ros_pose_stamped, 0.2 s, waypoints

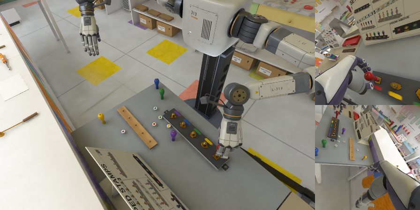R 540 -319 1113, 0 0 -100, 65 76 0, 96, tips 15 -12 123, 21 106 124, 4 106 125, -13 107 122, -28 104 102. L 501 406 960, 1 -1 -100, -81 -59 0, 33, tips 15 -23 124, 24 -71 125, 7 -71 125, -10 -40 66, -22 -39 60. Base. Camera 885 500 1638, -42 -48 -77, -71 70 -5
right_pose: {position: {x: 0.5395, y: -0.3187, z: 1.1127}, orientation: {x: 0.343, y: 0.939, z: -0.001, w: 0.000}}
right_gripper: {position: 0.0960}
right_thumb: {thumb_x: 0.0150, thumb_y: -0.0120, thumb_z: 0.1231}
right_index: {index_x: 0.0211, index_y: 0.1057, index_z: 0.1242}
right_middle: {middle_x: 0.0040, middle_y: 0.1063, middle_z: 0.1253}
right_ring: {ring_x: -0.0125, ring_y: 0.1067, ring_z: 0.1216}
right_little: {little_x: -0.0281, little_y: 0.1044, little_z: 0.1022}
left_pose: {position: {x: 0.5006, y: 0.4061, z: 0.9604}, orientation: {x: 0.892, y: -0.452, z: 0.005, w: 0.003}}
left_gripper: {position: 0.0326}
left_thumb: {thumb_x: 0.0148, thumb_y: -0.0230, thumb_z: 0.1241}
left_index: {index_x: 0.0238, index_y: -0.0706, index_z: 0.1252}
left_middle: {middle_x: 0.0067, middle_y: -0.0707, middle_z: 0.1254}
left_ring: {ring_x: -0.0100, ring_y: -0.0403, ring_z: 0.0661}
left_little: {little_x: -0.0216, little_y: -0.0388, little_z: 0.0599}
base: {forward: 0.0000, left: 0.0000, turn_left: 0.000}

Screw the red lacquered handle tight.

right_pose: {position: {x: 0.5402, y: -0.3191, z: 1.1129}, orientation: {x: 0.343, y: 0.939, z: 0.000, w: 0.000}}
right_ring: {ring_x: -0.0126, ring_y: 0.1067, ring_z: 0.1216}
left_pose: {position: {x: 0.5020, y: 0.4077, z: 0.9598}, orientation: {x: 1.000, y: -0.010, z: 0.002, w: 0.001}}
left_gripper: {position: 0.0317}
left_thumb: {thumb_x: 0.0142, thumb_y: -0.0242, thumb_z: 0.1242}
left_index: {index_x: 0.0237, index_y: -0.0702, index_z: 0.1252}
left_ring: {ring_x: -0.0101, ring_y: -0.0404, ring_z: 0.0659}
left_little: {little_x: -0.0213, little_y: -0.0387, little_z: 0.0599}
base: {forward: 0.0000, left: 0.0002, turn_left: 0.000}
